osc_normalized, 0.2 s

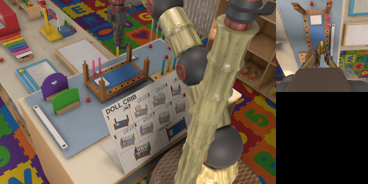R 802 -115 251, 0 -1 -100, 100 10 0, 9. Base. Camera -199 460 1037, 58 -42 -70, -54 -84 5

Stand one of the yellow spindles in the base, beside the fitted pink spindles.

[0.135, 0.191, -0.159, 0.000, 0.000, 0.000, 1.00, 0.000, 0.000, 0.000]
